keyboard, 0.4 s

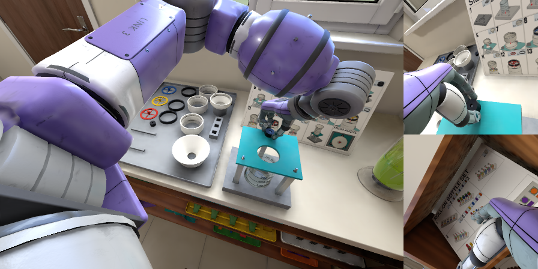R 330 405 -213, 61 0 79, 79 0 -61, 96, tips 15 -12 123, 21 106 124, 4 106 125, -13 107 122. L 204 333 332, 0 100 0, 34 0 -94, 21, tips 15 -29 125, 24 -64 126, 6 -65 126, -10 -40 66. Base. Head 50 46. Camera 498, 0 72 69, 100 0 0

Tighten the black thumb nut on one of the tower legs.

L> f1 e39 x16 thumb 1 -6 -2 index -1 4 -1 middle 0 3 -1 ring 0 0 -4
